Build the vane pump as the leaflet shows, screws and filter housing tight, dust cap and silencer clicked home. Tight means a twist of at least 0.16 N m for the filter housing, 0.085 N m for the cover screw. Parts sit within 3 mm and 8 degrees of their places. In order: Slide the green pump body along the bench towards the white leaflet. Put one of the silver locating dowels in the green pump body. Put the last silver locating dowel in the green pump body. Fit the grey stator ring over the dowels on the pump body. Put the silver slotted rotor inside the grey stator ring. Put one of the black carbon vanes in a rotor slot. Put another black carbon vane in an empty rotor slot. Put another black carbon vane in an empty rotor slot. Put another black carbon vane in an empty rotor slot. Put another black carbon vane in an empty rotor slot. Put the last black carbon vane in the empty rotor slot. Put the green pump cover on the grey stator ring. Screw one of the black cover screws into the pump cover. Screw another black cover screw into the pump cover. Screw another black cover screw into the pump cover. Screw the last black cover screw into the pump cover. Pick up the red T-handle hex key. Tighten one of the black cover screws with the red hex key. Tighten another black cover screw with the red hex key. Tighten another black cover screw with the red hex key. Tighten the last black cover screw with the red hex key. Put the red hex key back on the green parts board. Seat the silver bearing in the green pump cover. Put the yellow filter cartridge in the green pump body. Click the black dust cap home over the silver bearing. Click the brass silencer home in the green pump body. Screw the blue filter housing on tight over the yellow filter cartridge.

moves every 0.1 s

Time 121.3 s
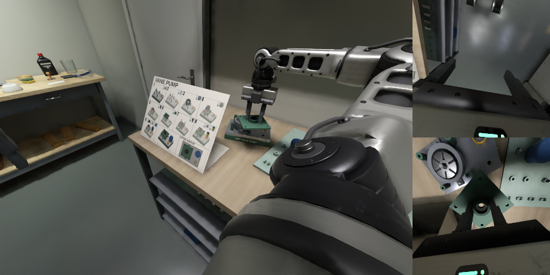C536 R547573376500600500585500447038e590516316 L422541275500600500438500421110e400511211 E448536

B558500500
B563500500
B566500500
B566500500
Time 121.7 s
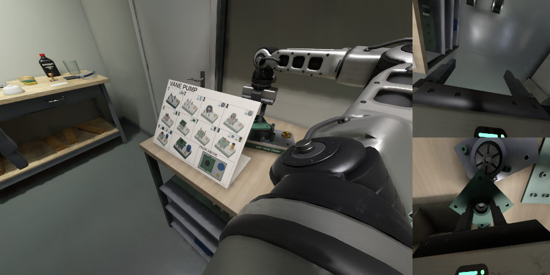C536 R547573376500600500585500447038e591516315 L422541275500600500438500421110e400511210 E448536

B564500500
B559500500
B552500500
B544500500
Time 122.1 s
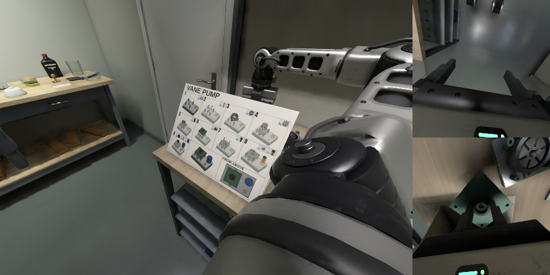C536 R547573376500600500585500447038e590516315 L422541275500600500438500421110e400511210 E448536

R501499499 B534500500
B522500500
B509500499
B501500494
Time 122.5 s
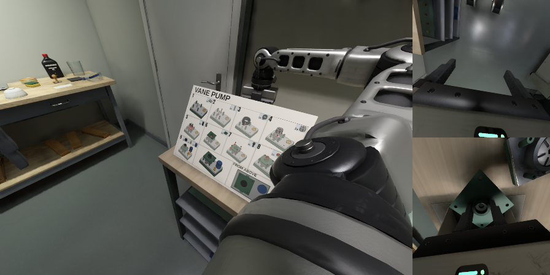C536 R547573376500600500585500447038e588516317 L422541275500600500438500421110e398511212 E448536

B499500484
B499500471
B500500459
R502499500 L501500501 B501500448
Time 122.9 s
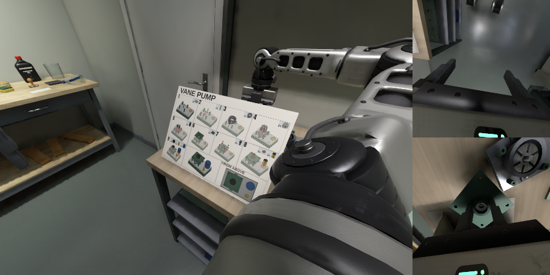C536 R547573376500600500585500447038e586516319 L422541275500600500438500421110e398511210 E448536

B501500439
B500500432
B500500426
R501499499 B500500423
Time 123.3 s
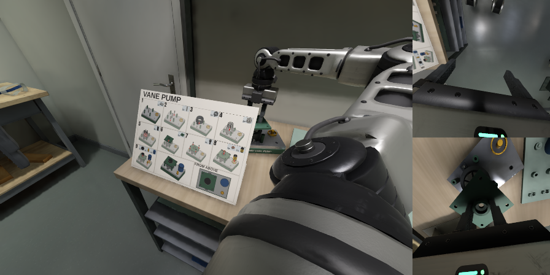C536 R547573376500600500585500447038e585516319 L422541276500600500438500421110e398511209 E448536

B500500421
B500500422
B500500425
B500500430
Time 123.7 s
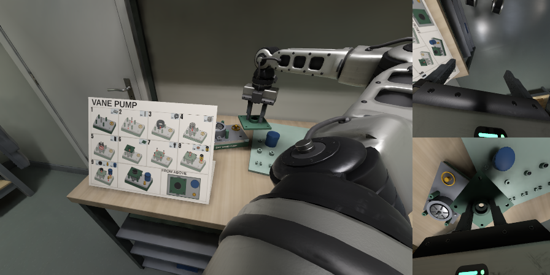C536 R547573376500600500585500447038e586516319 L422541276500600500438500421110e398511210 E448536

B500500437
B500500446
R499499500 B500500456
B500500468
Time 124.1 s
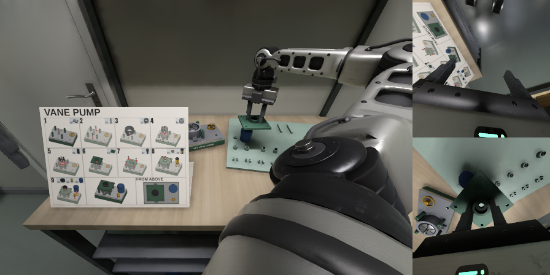C536 R547573376500600500585500447038e587516318 L422541276500600500438500421110e398511211 E448536

L499500499 B500500480
R499499500
R498499500 L499500499
hold
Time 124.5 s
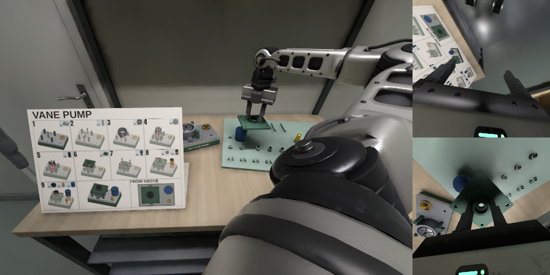C536 R547573376500600500585500447038e588516317 L422541275500600500438500421110e398511212 E448536

hold
hold
R484501503500498500500
R466502506500496500500
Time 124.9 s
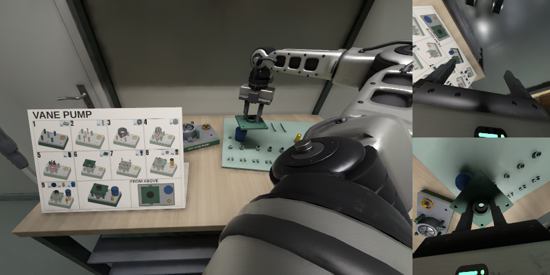C536 R542573377500600500586500449038e587517319 L422541275500600500438500421110e397511212 E448536

R450504508500493500500
R442505510500492500500
R438505511500492500500
R437505511500492501500e447554535
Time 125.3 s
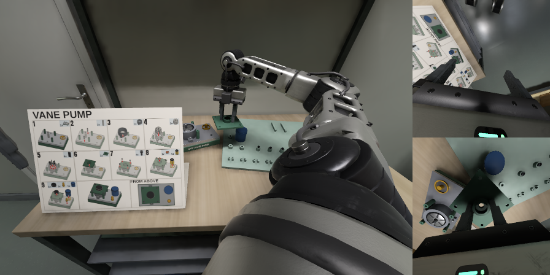C536 R518576382500600499591499459038e574534334 L422541275500600500438500421110e398511212 E448536

R437505511500492501500e441542528
R436505510501491500500e440524522
R436505510501491500500e442508517
R438504510501492501500e443500513
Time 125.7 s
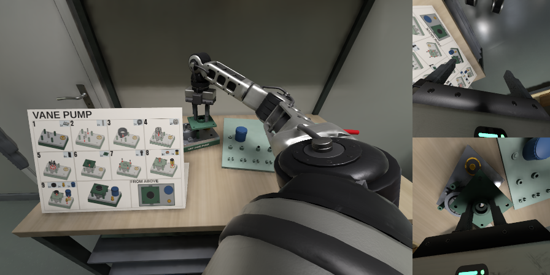C536 R492578386500600499596499470038e549546344 L422541275500600500438500421110e398511212 E448536

R448503509501493501500
R460503507501494500500
R478502504
hold
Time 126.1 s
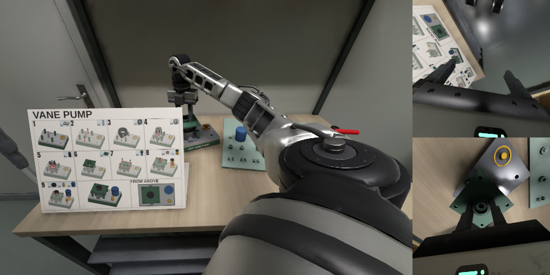C536 R477579389501600500597499477038e532546346 L422541275500600500438500421110e398511212 E448536

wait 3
R500499500
hold
hold
R500502501
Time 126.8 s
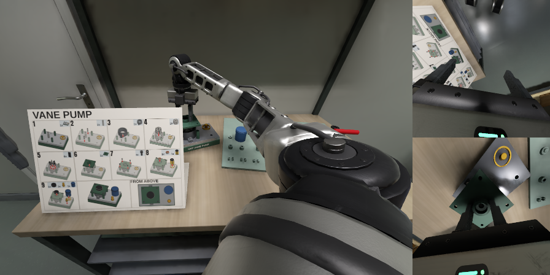C536 R478579389500600500597500477038e532546346 L422541275500600500438500421110e398511212 E448536

R500506501
R500509500
R500511500
R500510500
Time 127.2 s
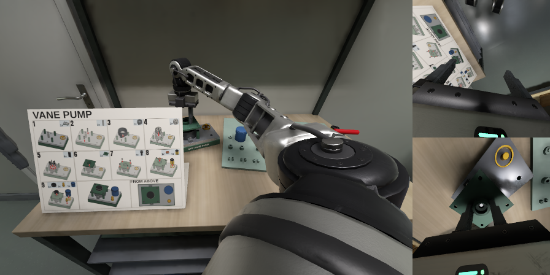C536 R478583389500600500597500477038e532547346 L422541275500600500438500421110e398511212 E448536

R500509500
R500505499
hold
R500499500
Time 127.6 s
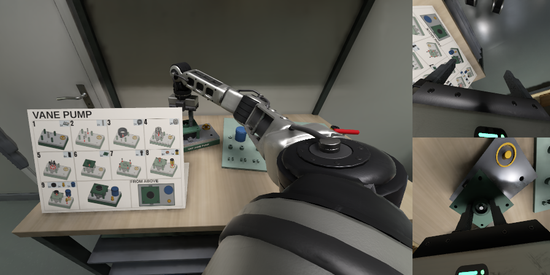C536 R478586389500600500597500477038e533548345 L422541275500600500438500421110e398511212 E448536

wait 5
R500498499
hold
R500499499
hold
hold
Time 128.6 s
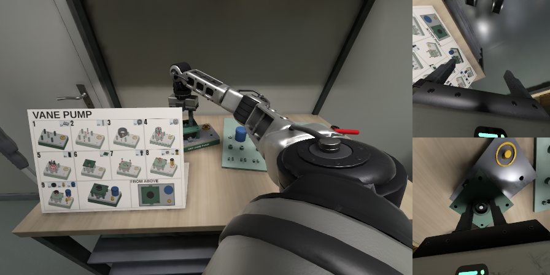C536 R478586389500600500597500477038e533548345 L422541275500600500438500421110e398511212 E448536

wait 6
R500499501
R500500501
hold
R500501500
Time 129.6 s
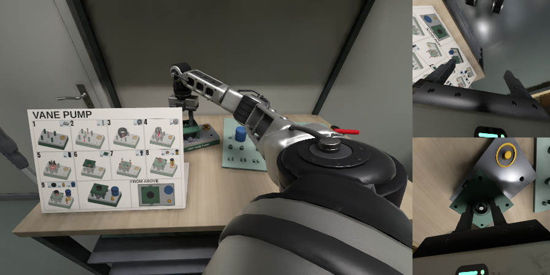C536 R478586389500600500597500477038e533548345 L422541275500600500438500421110e398511212 E448536

R500501500
hold
R500500499500500500517
hold
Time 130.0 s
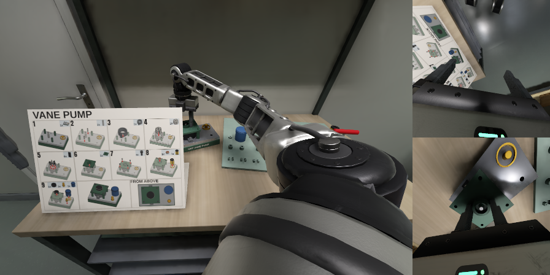C536 R478586389500600500597500477054e533548345 L422541275500600500438500421110e398511212 E448536

hold
hold
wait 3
R500500500500500500460
R500500500500500500460
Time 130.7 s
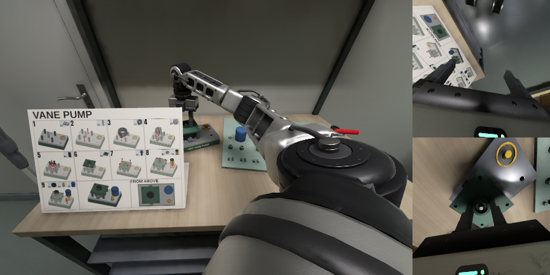C536 R478586389500600500597500477038e533548345 L422541275500600500438500421110e398511212 E448536

R500500500500500500463
hold
hold
hold
hold
hold
hold
hold
hold
hold
hold
hold
hold
hold
R500500499
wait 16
R499500501500500500517
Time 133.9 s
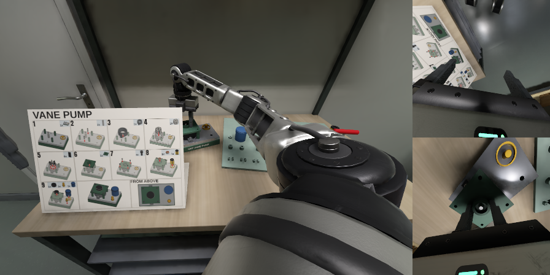C536 R478586389500600500597500477038e533548345 L422541275500600500438500421110e398511212 E448536

hold
R500500500
hold
hold
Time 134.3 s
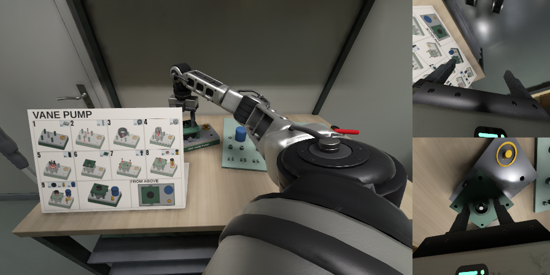C536 R477586389500600500597500477055e533548345 L422541275500600500438500421110e398511212 E448536

hold
R500493500
R502486499500499500500
R515484496500490500500
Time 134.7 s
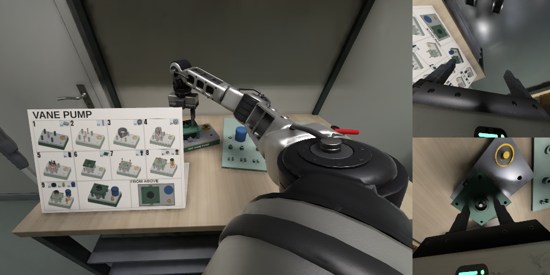C536 R478583388500600500598500479055e533547346 L422541275500600500438500421110e398511212 E448536

R531488492500479500500
R547496488500470500500
R555503485500466500472
R559507484500464500500
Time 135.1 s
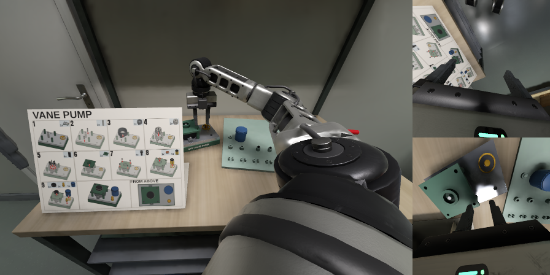C536 R498582383500600501597500523026e552545343 L422541275500600500438500421110e398511212 E448536

R560507484499463500500
R560507484499463500500
R560507485499463500500
R561507485500463499500
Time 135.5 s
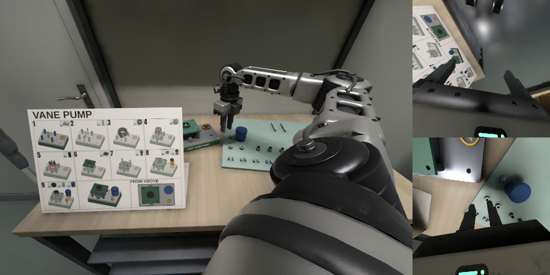C536 R524585376500600500572500570027e577532331 L422541275500600500438500421110e398511212 E448536

R561507487500464500500e535461463
R561507488499464500500e528470464
R561507490499463500500
R561508491500463500500
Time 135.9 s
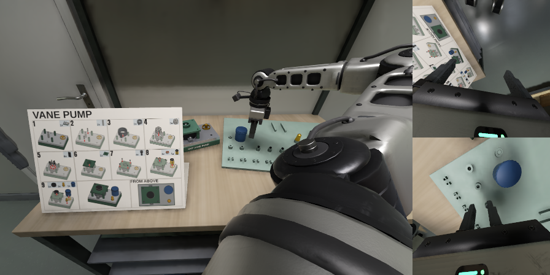C536 R550588371500600500526500597027e590517316 L422541275500600500438500421110e398511212 E448536

R561508492500463500500
R561508493500463500500
R561508494500463500500e513500476
R562508494500463499500e512505479
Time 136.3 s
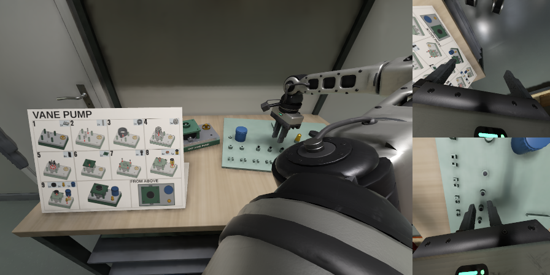C536 R576591368499600500473500596027e596514304 L422541275500600500438500421110e398511212 E448536

R559509495500464499500e510508483
R547513496500469499500
R532516497500476500500
R517511498500486500500
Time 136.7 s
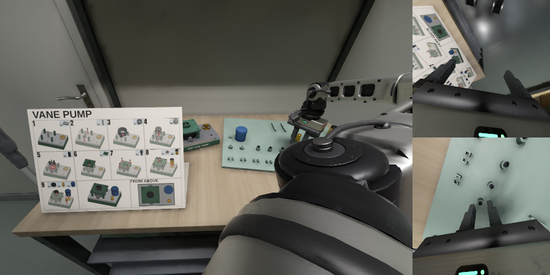C536 R594597366499600500438499578027e599517299 L422541275500600500438500421110e398511212 E448536

hold
hold
hold
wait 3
R500500501
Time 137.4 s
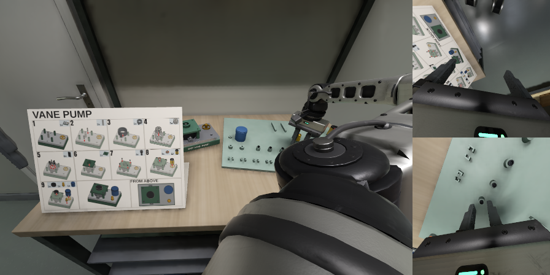C536 R594597366499600500436500577027e599518298 L422541275500600500438500421110e398511212 E448536

hold
hold
hold
R500512500
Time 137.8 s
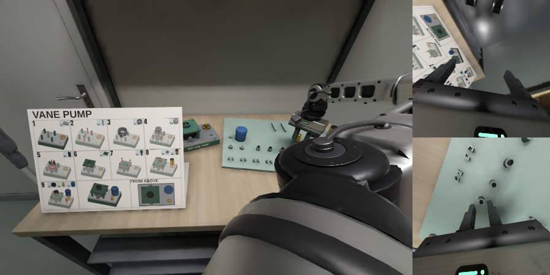C536 R594597367499600500436499577027e599518299 L422541275500600500438500421110e398511212 E448536

R500521500
R500516500
R500505500
R500500500500500499500
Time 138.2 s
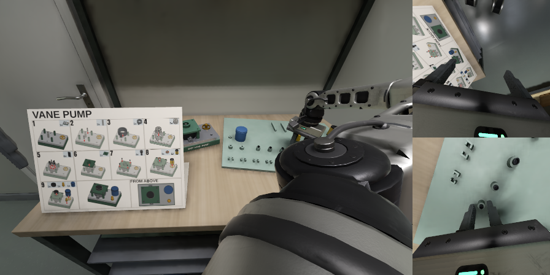C536 R594603366500600500436500577027e599519300 L422541275500600500438500421110e398511212 E448536

R500500500500500499474
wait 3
R500500500
hold
hold
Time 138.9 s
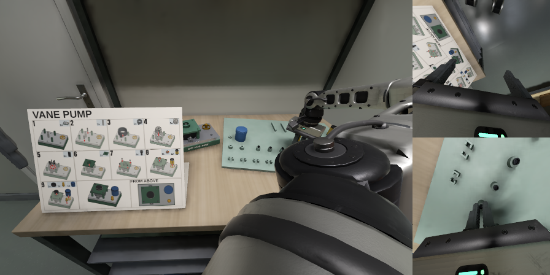C536 R594603366500600500436500577009e599519300 L422541275500600500438500421110e398511212 E448536

R500485500
R497472500500499500500
R482471501500492500500
R463479503500483501500
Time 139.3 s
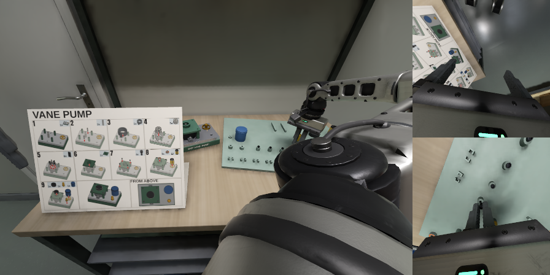C536 R591594367500600500433500574009e599516299 L422541275500600500438500421110e398511212 E448536

R449486504499478500500e497501508
R441489504499476500500
R438490504500475500500
R437492504500474501500
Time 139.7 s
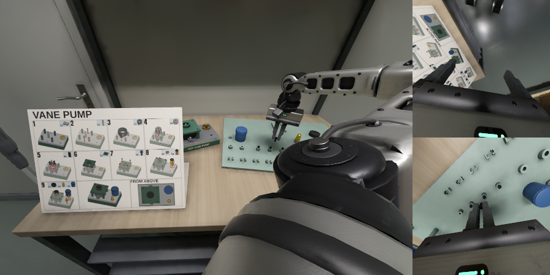C536 R568589368500600500412500547009e596517305 L422541275500600500438500421110e398511212 E448536

R437492504500474501500
R438493505500474500500
R438493505500474500500
R438493504500475500500
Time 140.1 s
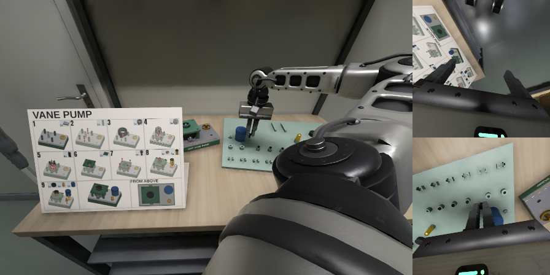C536 R541586371500600500400500510009e589522318 L422541275500600500438500421110e398511212 E448536

R438493504500475501500
R438493504500475501500
R437493505500475500500
R437493505500474500500
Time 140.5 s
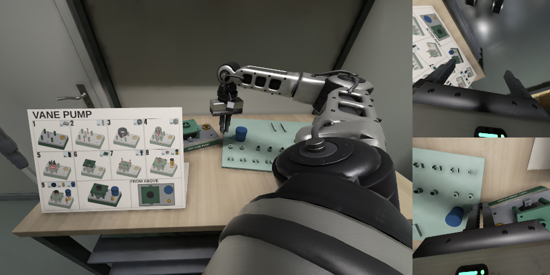C536 R515583372500600500404500473009e575534333 L422541275500600500438500421110e398511212 E448536

R438493504500474500500e447525529
R438493504501475500500e443518524
R437494504501475500500e441513519
R439498504501475500500
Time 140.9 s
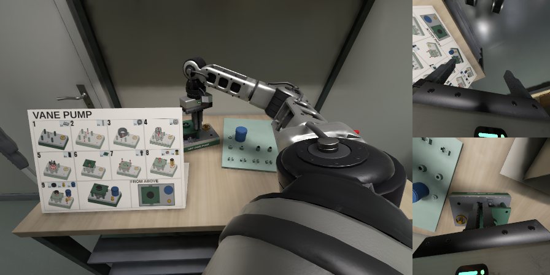C536 R488580374500600500421500439009e551543344 L422541275500600500438500421110e398511212 E448536

R449501503501479501500
R463504502500484501500
R480504502500491501500
hold
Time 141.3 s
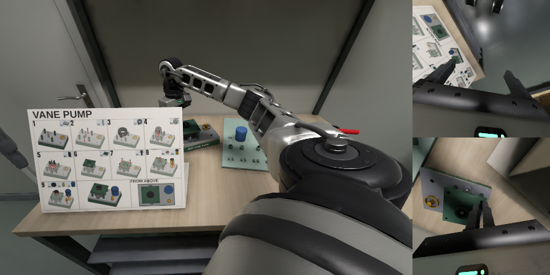C536 R471580375500600500438500422009e535544346 L422541275500600500438500421110e398511212 E448536

R500501500
hold
hold
hold
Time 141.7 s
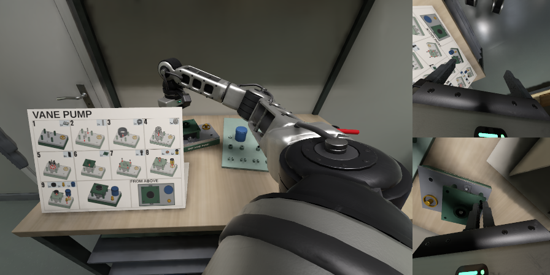C536 R471581375500600500438500422009e535544346 L422541275500600500438500421110e398511212 E448536

R501505500
R501510500
R501512500
R500511500
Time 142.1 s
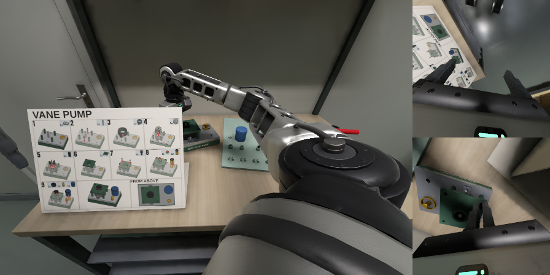C536 R472585375500600500438500422009e536545346 L422541275500600500438500421110e398511212 E448536

R500507500
hold
hold
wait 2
R500501500500524500500
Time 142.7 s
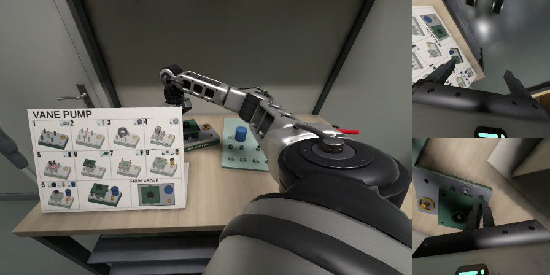C536 R472585375500600500435500424009e536546346 L422541275500600500438500421110e398511212 E448536

R500501500500549500500
R500501500500560500500
R500501500500560500500
R500501500500560500500
